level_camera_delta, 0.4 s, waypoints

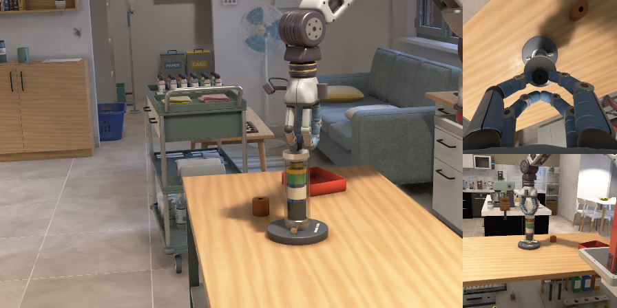R 147 358 1595, 0 100 0, 39 0 92, 20, tips 18 -17 146, 18 19 147, -18 6 142, -18 -6 142. Camera 572, -1 23 97, 100 3 0

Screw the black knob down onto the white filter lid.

R496500494500539500485t500508497i500488496m500495498r500505498
